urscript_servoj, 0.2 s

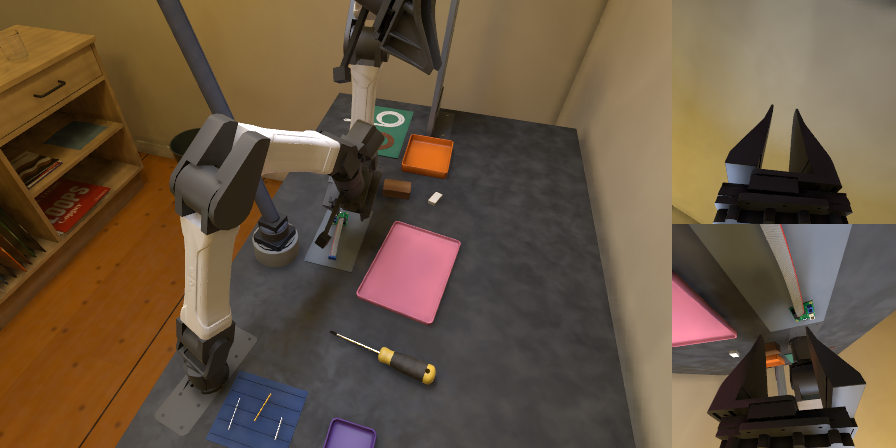R joints 79 17 103 29 77 -17, 118 127 58, -12 54 -83, -98 -18 3, 55. L joints 75 -5 49 85 150 45, 251 95 446, 94 -15 -31, 10 98 -17, 27. Camera 411 -483 705, -34 62 -71, 88 48 0
servoj([1.3789, 0.3004, 1.7903, 0.5074, 1.3486, -0.3032]) # right
rq_move(69) # right
servoj([1.3128, -0.0941, 0.8601, 1.4795, 2.6241, 0.7840]) # left
rq_move(162) # left

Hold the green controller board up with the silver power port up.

servoj([1.4132, 0.4029, 1.6648, 0.5218, 1.3035, -0.3858]) # right
servoj([1.4526, -0.0544, 0.8497, 1.4347, 2.7110, 0.7827]) # left
